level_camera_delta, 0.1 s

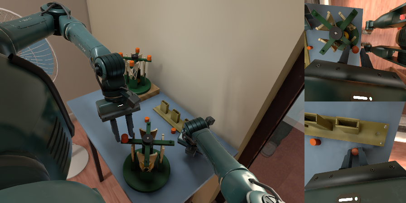R 187 611 441, 19 93 31, 86 0 -52, 19. L -65 444 371, 15 95 -28, -88 0 -47, 32. Base. Camera 1430, 3 64 77, 100 -4 0

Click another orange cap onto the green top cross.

R500485500500500500491 L501488502500498500500 B500500500
